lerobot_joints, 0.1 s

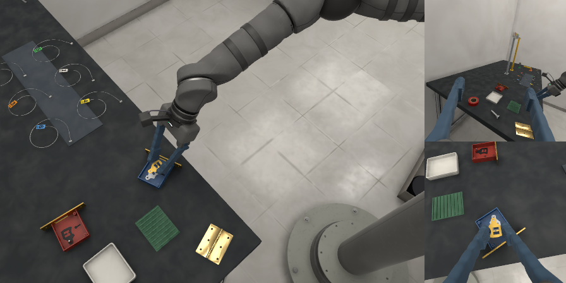R joints 85 11 -113 50 -83 42 -22, 759 -18 40, 37 38 -85, 71 -70 0, 25. L joints 36 99 -67 137 119 42 119, 506 362 273, 97 -24 -7, -24 -97 -1, 124. Camera 582 325 799, 6 -48 -87, -99 -12 0
{"right_j1.pos": 84.6, "right_j2.pos": 10.6, "right_j3.pos": -113.2, "right_j4.pos": 50.1, "right_j5.pos": -82.7, "right_j6.pos": 42.4, "right_j7.pos": -22.3, "right_grip.pos": 20, "left_j1.pos": 36.3, "left_j2.pos": 98.8, "left_j3.pos": -67.4, "left_j4.pos": 137.2, "left_j5.pos": 118.6, "left_j6.pos": 42.1, "left_j7.pos": 118.6, "left_grip.pos": 100}

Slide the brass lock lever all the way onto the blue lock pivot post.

{"right_j1.pos": 84.6, "right_j2.pos": 8.8, "right_j3.pos": -113.3, "right_j4.pos": 47.1, "right_j5.pos": -82.1, "right_j6.pos": 45.0, "right_j7.pos": -24.2, "right_grip.pos": 16, "left_j1.pos": 36.4, "left_j2.pos": 98.8, "left_j3.pos": -67.5, "left_j4.pos": 137.1, "left_j5.pos": 118.5, "left_j6.pos": 42.1, "left_j7.pos": 118.7, "left_grip.pos": 100}
